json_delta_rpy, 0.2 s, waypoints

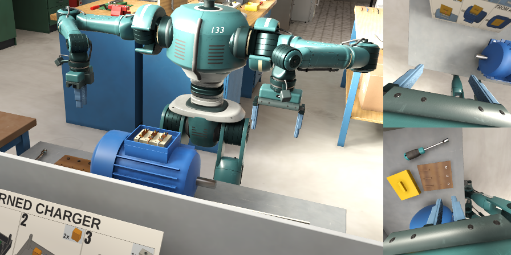R 306 -355 256, 0 0 -100, -100 -10 0, 22. L 378 316 325, 0 -1 -100, 0 -100 1, 110. Base. Camera 1507 409 850, -86 -26 -44, -31 95 5

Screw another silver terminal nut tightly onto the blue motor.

{"right": {"position": {"x": -3.8, "y": -25.8, "z": -43.0}, "rotation": {"roll": 0.0, "pitch": 0.0, "yaw": 25.0}}, "left": {"position": {"x": 0.5, "y": 0.0, "z": -0.3}}, "base": {"forward": -0.1, "left": -0.2, "turn_left": 0.0}}
